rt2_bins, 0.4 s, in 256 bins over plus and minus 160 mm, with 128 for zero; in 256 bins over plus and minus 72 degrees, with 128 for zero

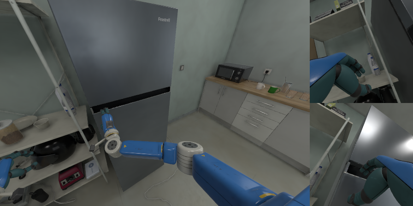R 641 255 1206, 74 56 -37, 50 -9 86, 72, tips 15 4 124, 21 90 125, 4 90 125. L 459 523 1141, 78 0 -63, -54 -50 -68, 36, tips 15 -21 124, 21 -72 125, 4 -72 126. Base. Head -6 32. Camera 142 -5 1602, 85 -9 -52, -10 -100 0

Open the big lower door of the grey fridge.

0 148 137 126 128 128 128 64 128 128 128 128 128 128 128 128 128 128 128 128 128 128 128 161 128 128 128 128 128 128 128 128 128 128 128 128 128 128
